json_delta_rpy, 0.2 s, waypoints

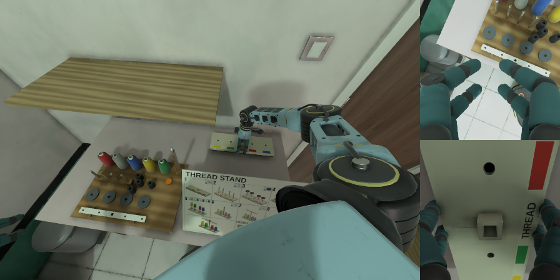R 477 -454 43, 0 0 -100, -79 62 0, 112, tips 19 -64 131, 19 64 131, -19 64 131, -19 -64 131. L 427 368 302, 48 -13 -87, -26 -97 0, 21, tips 19 19 131, 19 -19 131, -19 -19 131, -19 19 131. Base. Head -30 52. Camera 124 -43 737, 53 -31 -79, -50 -87 0

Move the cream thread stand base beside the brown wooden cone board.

{"right": {"position": {"x": -5.4, "y": 3.9, "z": 87.0}, "rotation": {"roll": -0.1, "pitch": -0.3, "yaw": 0.0}, "grip": 0.87, "thumb": {"thumb_x": 0.0, "thumb_y": 36.5, "thumb_z": 4.2}, "index": {"index_x": 0.0, "index_y": -57.5, "index_z": -0.3}, "middle": {"middle_x": 0.0, "middle_y": -57.4, "middle_z": -0.3}, "ring": {"ring_x": 0.0, "ring_y": 58.9, "ring_z": -1.0}}, "left": {"position": {"x": -3.5, "y": 2.6, "z": 0.2}, "rotation": {"roll": -0.1, "pitch": -0.1, "yaw": 0.0}, "thumb": {"thumb_x": 0.0, "thumb_y": 0.2, "thumb_z": 0.1}, "index": {"index_x": 0.0, "index_y": -0.2, "index_z": 0.2}, "middle": {"middle_x": 0.0, "middle_y": -0.2, "middle_z": 0.2}, "ring": {"ring_x": 0.0, "ring_y": 0.2, "ring_z": 0.2}}, "base": {"forward": 0.0, "left": 0.1, "turn_left": 0.0}}
